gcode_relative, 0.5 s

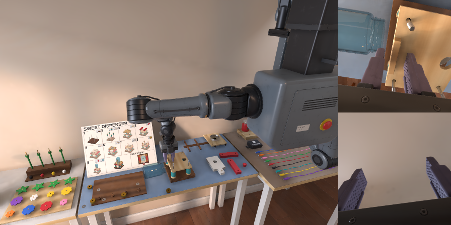R 513 -245 472, 95 6 30, 10 87 -49, 94. L 313 431 104, -1 0 -100, 5 -100 0, 32. Base. Camera -555 608 845, 88 -19 -44, -22 -98 -2

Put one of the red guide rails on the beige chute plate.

T2 G91 G1 X-9.4 Y-73.6 Z34.5 A-0.1 B-0.3 C-0.8 S48.2
